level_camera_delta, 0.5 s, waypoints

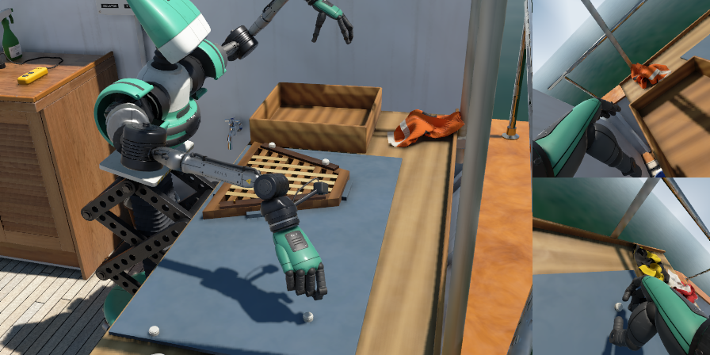R 38 771 934, 0 100 0, 45 0 -89, 18, tips 17 24 107, 17 70 107, 6 44 74, -10 40 66, -22 39 59. L 186 576 2001, 0 100 0, -95 0 32, 96, tips 15 12 123, 21 -106 124, 4 -106 125, -12 -107 122, -28 -104 102. Base. Camera 1677, -3 48 88, 100 6 0

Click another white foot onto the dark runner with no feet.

R496525467499501500499t500500500i500500501m500500499r500500499l500500500 L500501500500500500500 B500500500
